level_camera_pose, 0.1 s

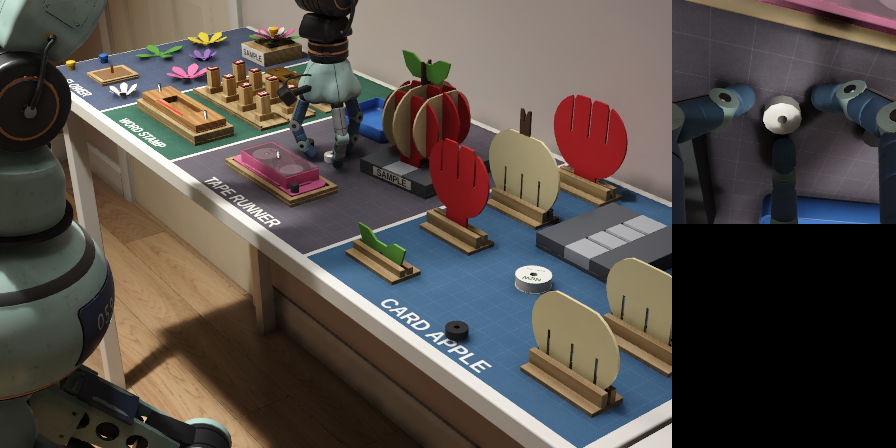R -29 597 1432, -1 100 -1, -29 1 96, 43, tips 0 -30 146, 25 15 147, -25 15 146. Base. Camera 613, -2 45 89, 100 4 0
R493649608499600499471501596043t500500500i500500500m500500500 B500500500

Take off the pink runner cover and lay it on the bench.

R493649608499600499472501596044i501501500m499500501
